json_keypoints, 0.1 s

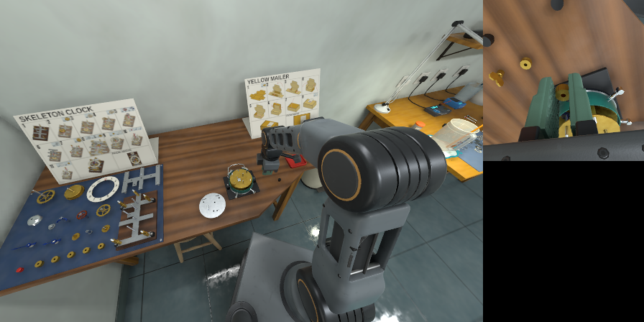R 414 200 83, 0 0 -100, -94 -34 0, 14. Base. Head 17 52. Camera 11 188 643, 59 18 -79, 29 -96 0
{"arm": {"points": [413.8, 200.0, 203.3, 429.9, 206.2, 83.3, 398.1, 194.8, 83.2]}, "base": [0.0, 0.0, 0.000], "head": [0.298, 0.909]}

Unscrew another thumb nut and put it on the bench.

{"arm": {"points": [421.2, 192.2, 175.1, 431.7, 190.9, 55.1, 412.0, 194.4, 55.0]}}
